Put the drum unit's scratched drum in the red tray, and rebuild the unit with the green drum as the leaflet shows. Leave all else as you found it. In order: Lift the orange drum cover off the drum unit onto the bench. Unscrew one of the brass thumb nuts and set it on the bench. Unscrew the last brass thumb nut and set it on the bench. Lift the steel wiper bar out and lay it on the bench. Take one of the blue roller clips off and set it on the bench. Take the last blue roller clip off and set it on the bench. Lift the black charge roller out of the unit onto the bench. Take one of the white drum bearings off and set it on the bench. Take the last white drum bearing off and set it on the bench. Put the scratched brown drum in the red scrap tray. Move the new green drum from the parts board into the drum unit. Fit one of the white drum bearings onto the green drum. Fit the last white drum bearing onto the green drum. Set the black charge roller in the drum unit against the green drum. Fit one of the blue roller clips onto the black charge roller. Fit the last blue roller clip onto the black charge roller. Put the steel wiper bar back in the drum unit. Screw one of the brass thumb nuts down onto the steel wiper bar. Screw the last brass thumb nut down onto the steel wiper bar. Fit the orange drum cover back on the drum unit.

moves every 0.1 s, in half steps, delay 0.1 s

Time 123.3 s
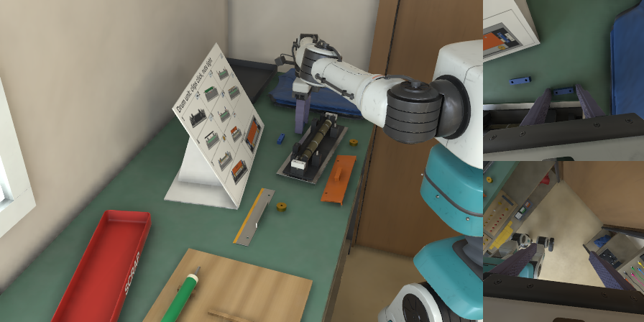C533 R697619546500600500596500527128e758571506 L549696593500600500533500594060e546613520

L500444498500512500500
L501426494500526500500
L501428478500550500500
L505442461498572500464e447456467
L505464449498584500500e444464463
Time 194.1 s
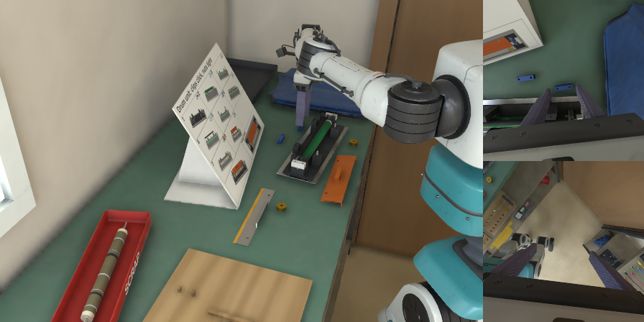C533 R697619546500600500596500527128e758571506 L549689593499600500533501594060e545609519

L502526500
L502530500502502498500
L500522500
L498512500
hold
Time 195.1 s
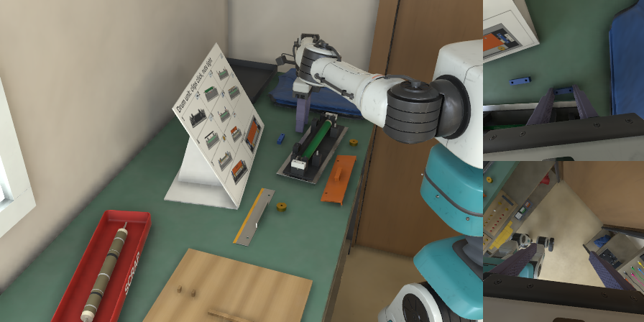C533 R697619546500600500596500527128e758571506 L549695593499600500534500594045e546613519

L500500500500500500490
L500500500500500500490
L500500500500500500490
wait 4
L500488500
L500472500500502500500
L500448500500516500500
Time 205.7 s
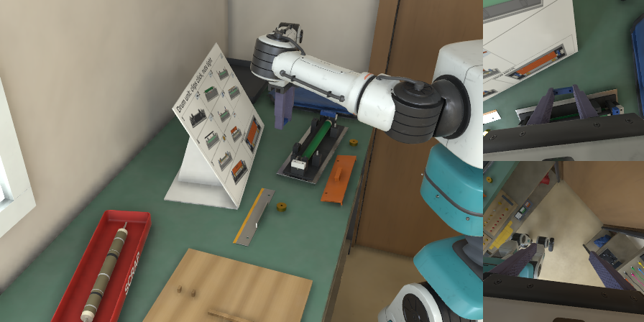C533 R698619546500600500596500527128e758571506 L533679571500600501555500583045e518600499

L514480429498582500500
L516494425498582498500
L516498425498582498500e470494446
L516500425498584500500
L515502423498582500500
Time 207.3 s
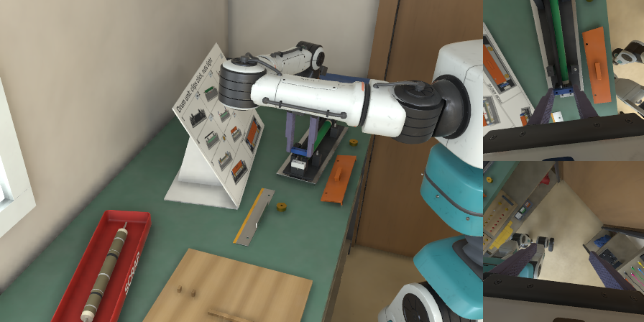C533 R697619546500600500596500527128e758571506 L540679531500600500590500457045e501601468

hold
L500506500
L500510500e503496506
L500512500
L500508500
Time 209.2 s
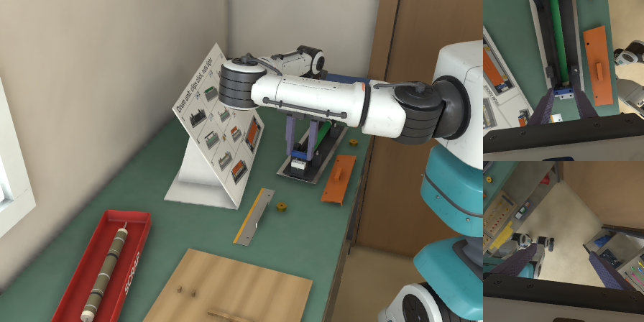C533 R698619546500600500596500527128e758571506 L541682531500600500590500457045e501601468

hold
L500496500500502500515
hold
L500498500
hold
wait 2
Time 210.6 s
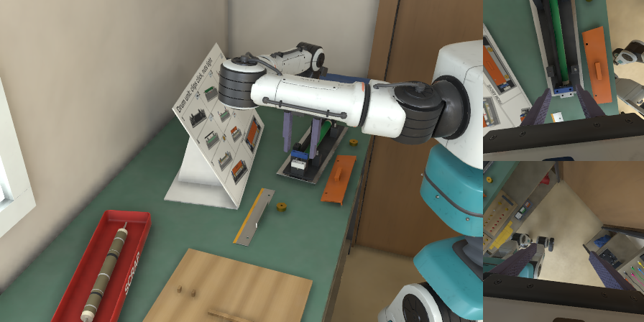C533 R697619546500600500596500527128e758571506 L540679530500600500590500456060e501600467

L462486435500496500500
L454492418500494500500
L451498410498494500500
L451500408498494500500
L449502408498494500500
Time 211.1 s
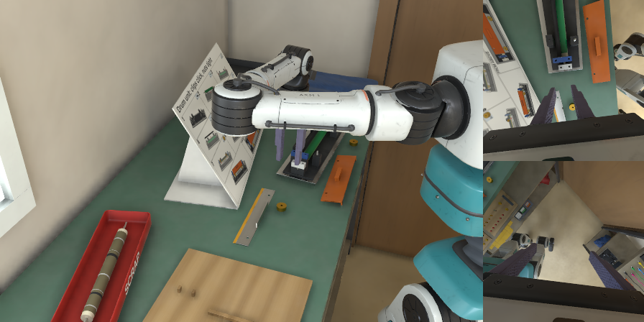C533 R697619546500600500596500527128e758571506 L532675515500600501592500460037e499603444

L449502408498492500500
L451512412
L457526421498494500500
L470546446e529514445
L484556470498496502500e515508476
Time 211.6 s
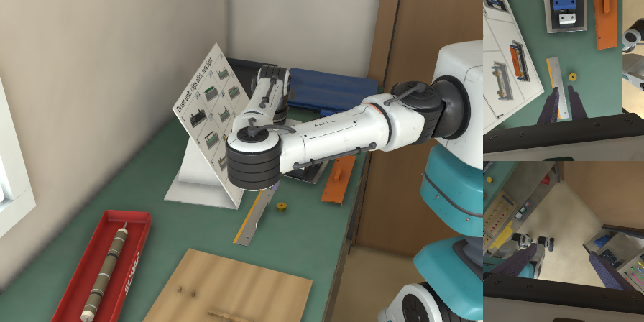C533 R697619546500600500596500527128e758571506 L517678489500600501594500466022e507609414

L492546489498498502500
L497530496
hold
L500504500
hold
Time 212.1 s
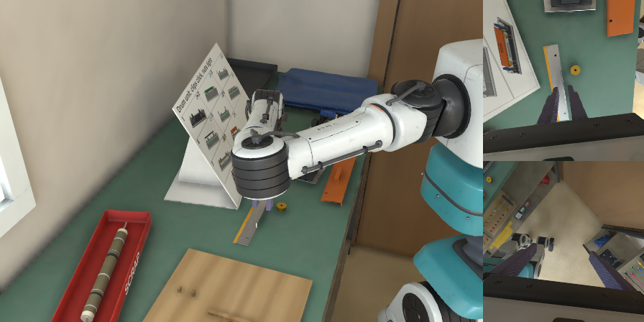C533 R697619546500600500596500527128e758571506 L514688485499600500594500467022e509609411

hold
L502508500
L502518500
L500526500
L498528500
L500520500
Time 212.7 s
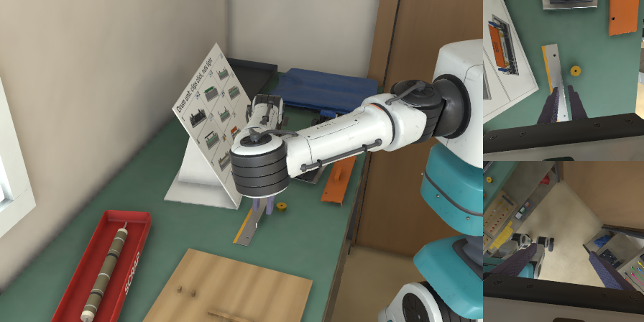C533 R697619546500600500596500527128e758571506 L515692485499600500594500467022e508609412

L500512500
hold
hold
L500500500500502500478
hold
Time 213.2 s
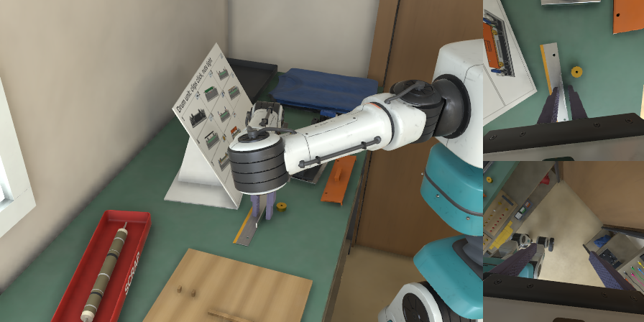C533 R697619546500600500596500527128e758571506 L514695485499600500594500467022e508608413

hold
hold
hold
hold
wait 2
L500486500
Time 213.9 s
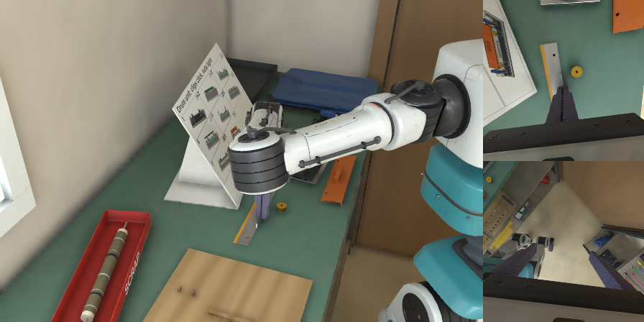C533 R697619546500600500596500527128e758571506 L514695485499600500594500466002e508608413

L500466500
L503438504e505506493
L507416509e502510498
L521418531
L536438555500502500500
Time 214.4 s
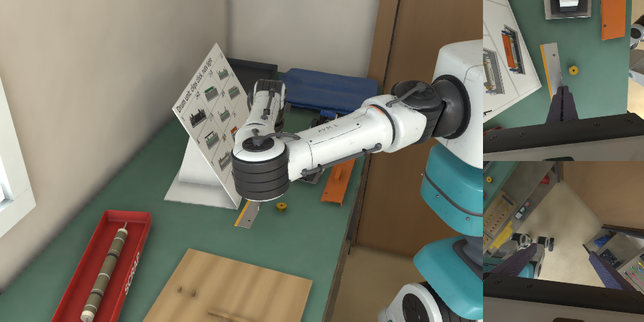C533 R697619546500600500596500527128e758571506 L515683486499600500594501466002e509610411

L551466576498504500500
L561486586500504498500
L563498592502504498500
L563500592502504500500
L563498592502504500500
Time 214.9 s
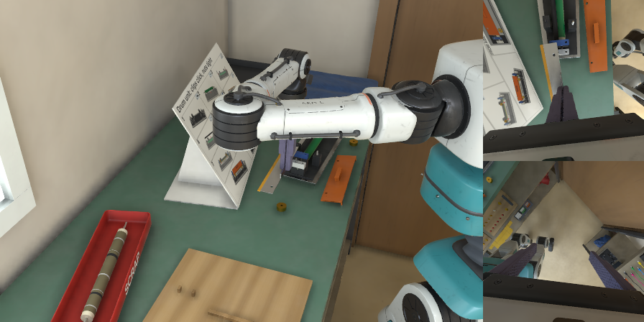C533 R697619546500600500596500527128e758571506 L529674506500600499593500464002e500604437

L566498594502504500500e505472622
L564500594502504500500
L562498592502504500500
L563498590502504498500
L563498592502504500500
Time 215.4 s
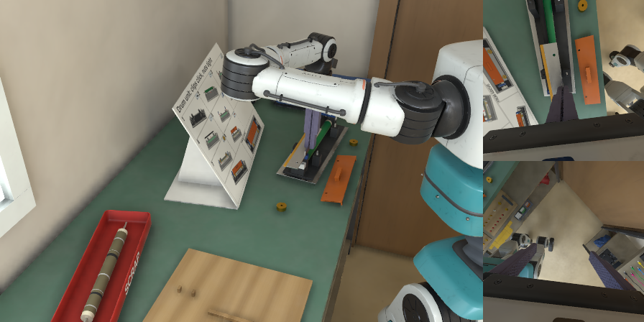C533 R697619546500600500596500527128e758571506 L549674533500600499592500460002e503598471

L563502590e550492600
L558504585504502499500e553494587
L543512565504502499500
L526520541502502500500
L511522519
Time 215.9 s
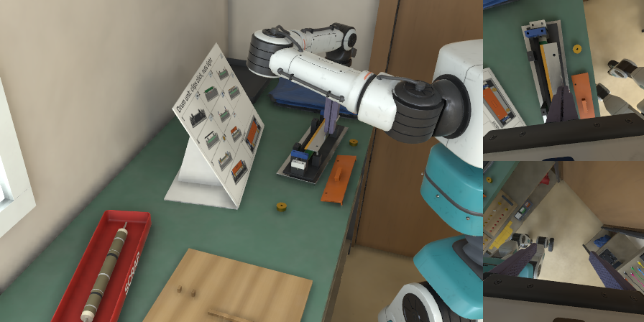C533 R698619546500600500596500527128e758571506 L564676554500600499591500458002e515597496

L501518506
L498510500
hold
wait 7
L500500500
L500502500
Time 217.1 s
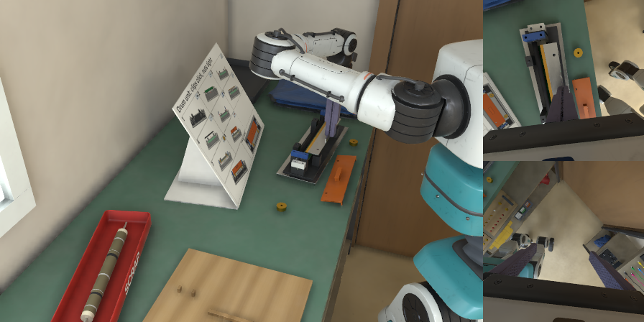C533 R697619546500600500596500527128e758571506 L564679555500600500590500457002e517599498

L502506500
L502510500
L500514500
L500514500
L500510500
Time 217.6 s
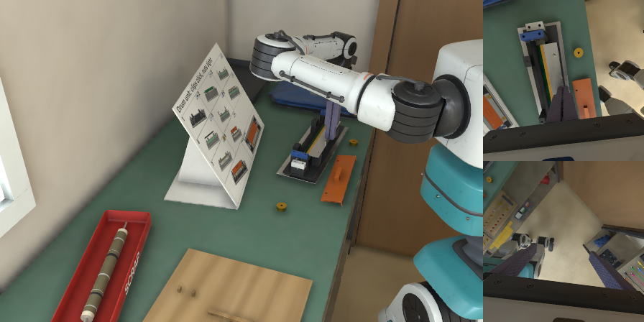C533 R697619546500600500596500527128e758571506 L564682555500600500591500457002e517600499

L500506500
hold
hold
L500502500502500498520
L500500500
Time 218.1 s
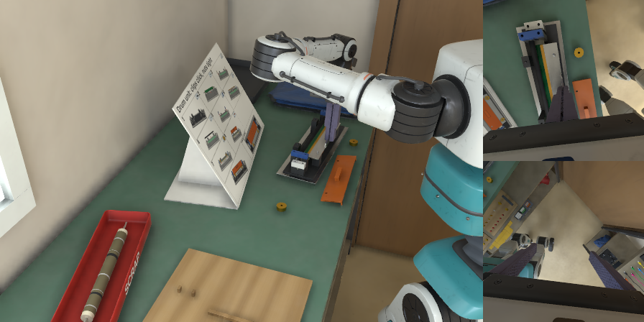C533 R698619546500600500596500527128e758571506 L564683555500600500590500457002e517601499

hold
hold
hold
hold
hold
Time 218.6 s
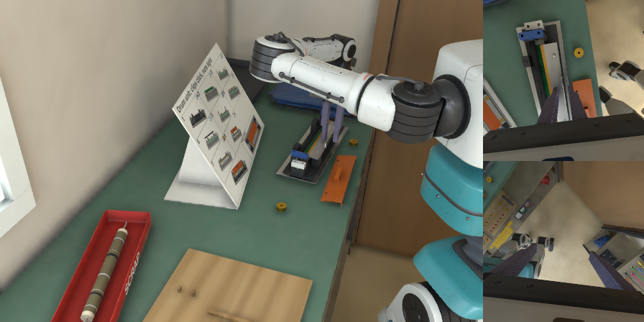C533 R697619546500600500596500527128e758571506 L564683555500600500590500457022e517601498

hold
L500488500
L500474502
L509466507
L522468515500498502512
L547478530498494502500e536484537
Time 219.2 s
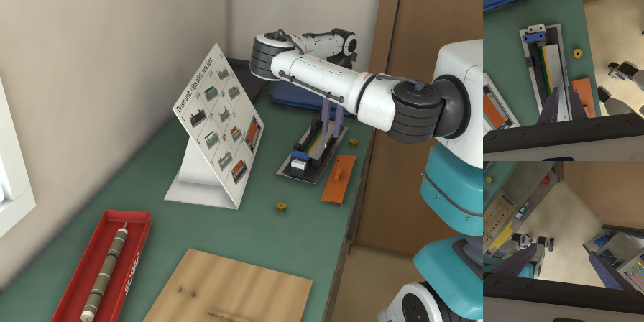C533 R697619546500600500596500527128e758571506 L565680555501600500591500457022e517599498

L569490543498490500500e559490558
L576510550500490500500
L571530547500490500500
L549548531502492500500
L526558514502494498500
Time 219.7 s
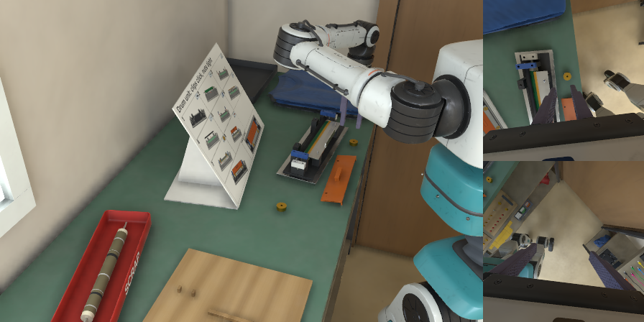C533 R698619546500600500596500527128e758571506 L582679566500600499594500465034e532599512

L509548505
L502530502
L498514500
hold
hold
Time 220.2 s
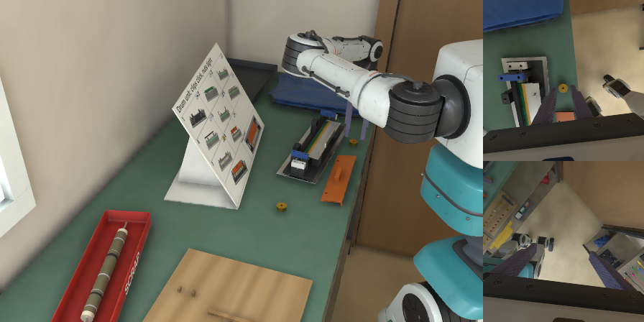C533 R698619546500600500596500527128e758571506 L585689568500600500594499467034e535605514

L500500500
hold
L500508500
L500518500
L500528500e507506505
L500528500500500502500e507504503
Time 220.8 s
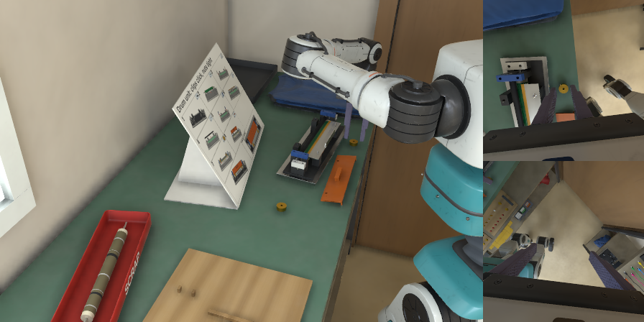C533 R697619546500600500596500527128e758571506 L585691568501600500594499467034e535606514

L500520502
L502512500
L500508500
hold
hold
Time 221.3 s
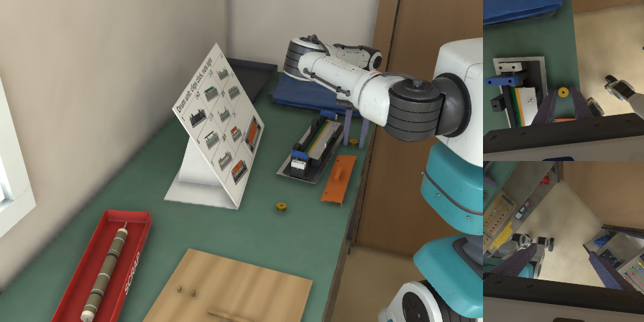C533 R697619546500600500596500527128e758571506 L585696568500600500594500467034e537607515

L500498500500502500466
hold
L500500500
hold
hold
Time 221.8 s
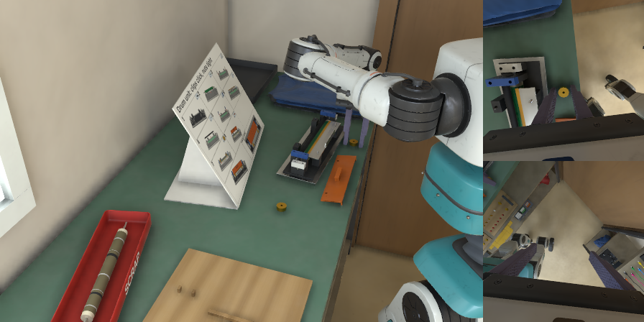C533 R697619546500600500596500527128e758571506 L585696568500600500594500466034e537607515

hold
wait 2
L500488500
L500472500500496500500
L500452500500484500500
L500440500500470500500
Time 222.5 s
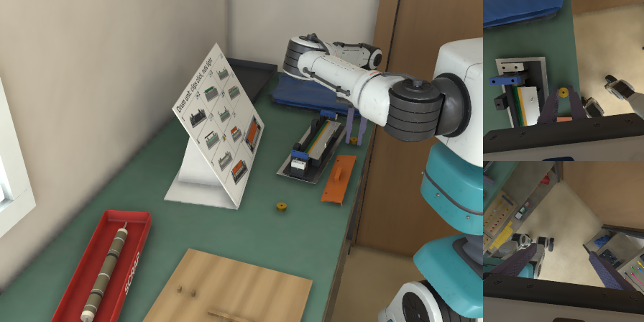C533 R697619546500600500596500527128e758571506 L585693568500600500595500468022e536606515

L498442502500446500500
L494454503500426500500e497470496
L490464503498418500500e500474498
L489468506500416498500e493480493
L483474508500414498500e493482493
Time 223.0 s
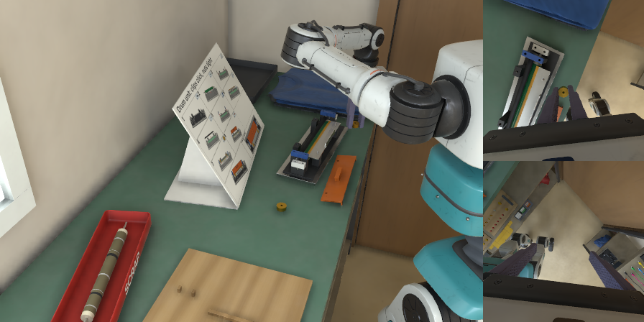C533 R698619546500600500596500527128e758571506 L584680569499600500598501521022e535599514

L477482507500414500500
L473486512500414500500
L472494514500416500500
L468500515500416500500
L466506515500418500500e495496497
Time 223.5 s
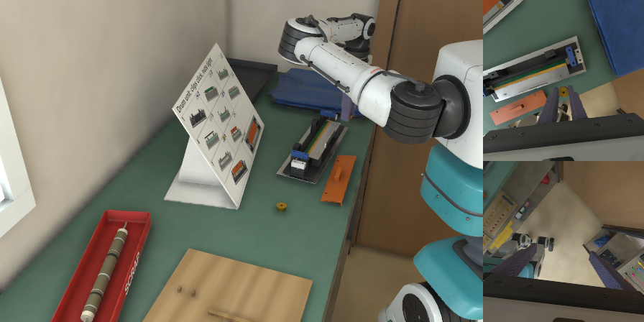C533 R698619546500600500596500527128e758571506 L579675571500600500559500581022e533596512

L472516514500430500500
L479522511500448500500
L489524506500472502500
L496516503502490502500
L500508500
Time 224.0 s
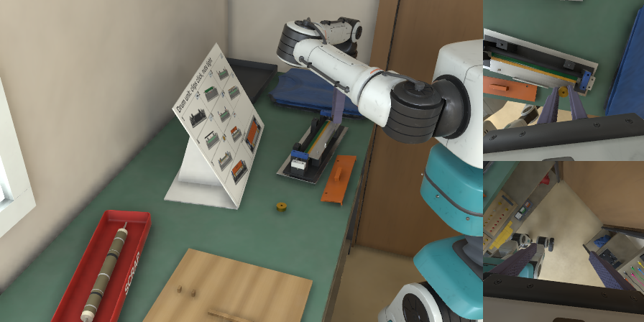C533 R697619546500600500596500527128e758571506 L571679575500600500500500600022e533598512

L500504498
hold
hold
L500500500
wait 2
L502500502498500498500
L502502502
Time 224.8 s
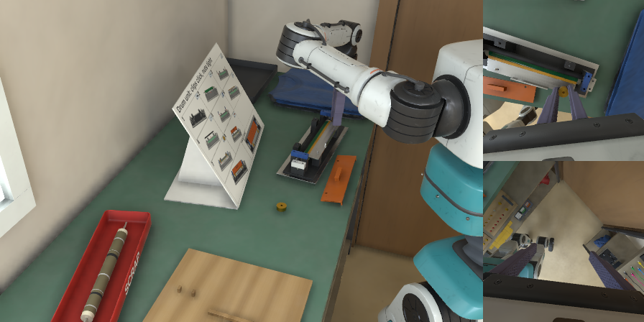C533 R697619546500600500596500527128e758571506 L571680575500600501499499600022e532598512

L502506502
L500510500
L500512500
L500510500
hold
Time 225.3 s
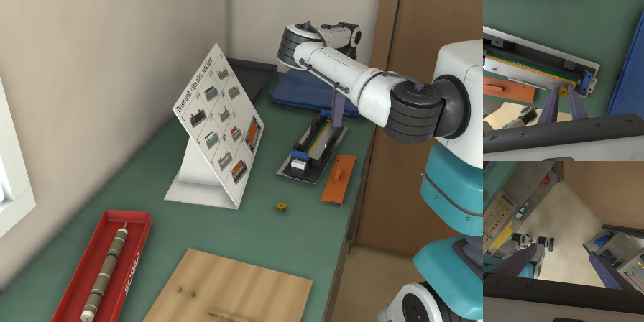C533 R697619546500600500596500527128e758571506 L572682575500600499499501600022e533599513

hold
L500502500500544500500
L500502500500586500500e500502500
L500502500500602500500
L500502500500604500500
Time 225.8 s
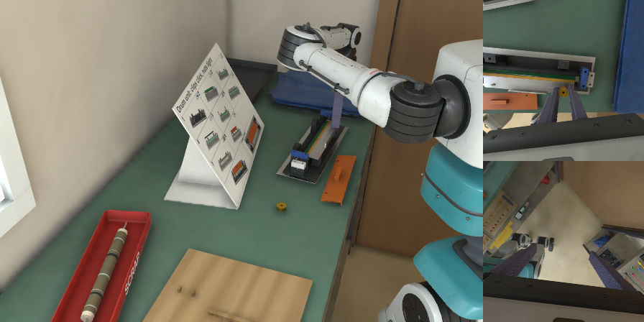C533 R697619546500600500596500527128e758571506 L572682575500600500529500596022e533600513

L500502500500604500500e498508498
L500502500500604500500
L500502500500604498500e500500500
L500502500500604498500
L500502500500604500500
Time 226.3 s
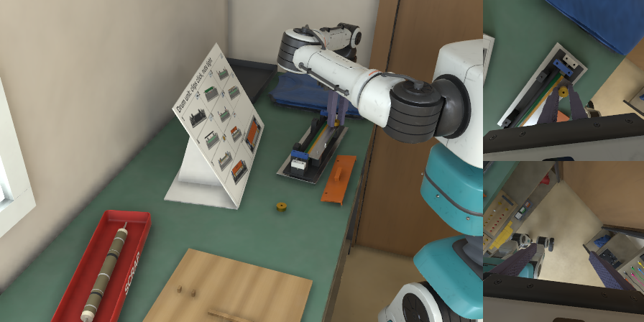C533 R698619546500600500596500527128e758571506 L572682575500600499592500538022e533601513

L502502500502604500500
L502502500502604498500e495502497
L500502500500604498500
L500502500500604500500
L500502500500604500500
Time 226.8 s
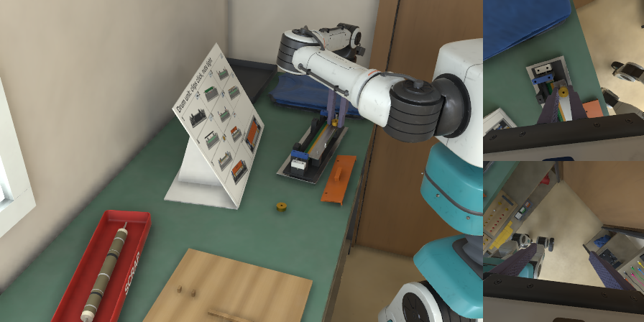C533 R697619546500600500596500527128e758571506 L572683575500600500578500437022e532602512

L502502500500604500500e500500498
L502500500500604500500
L502500500500604500500
L502500500500604498500e500502500
L502500500500604498500
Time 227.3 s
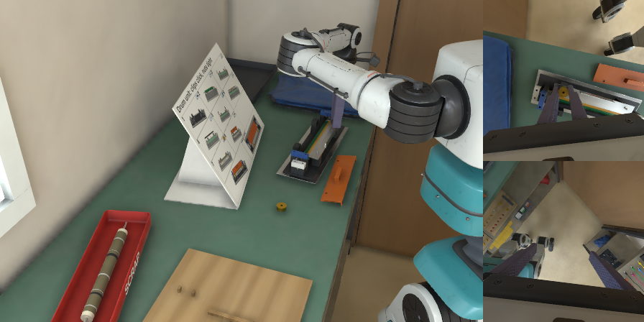C533 R697619546500600500596500527128e758571506 L572683575500600500491500400022e532604512

L502500500500604500500
L502500500500604498500e497504496
L502500500500604498500
L502500500502604500500e500498498
L502500500502604498500
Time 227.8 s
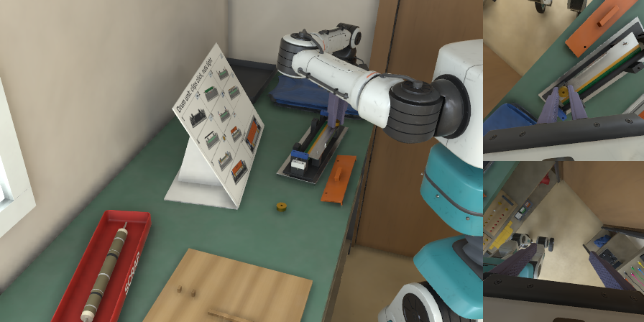C533 R697619546500600500596500527128e758571506 L572683575500600499412500452022e532604512

L502500500500604498500
L502500500500598498512
L502500500500566498500e500500502
L502500500500532498500
hold
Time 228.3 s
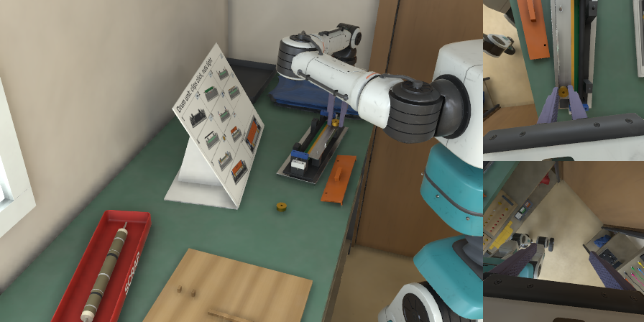C533 R697619546500600500596500527128e758571506 L572683575500600500406500535022e532605512

hold
hold
L498500500500500500500
hold
hold
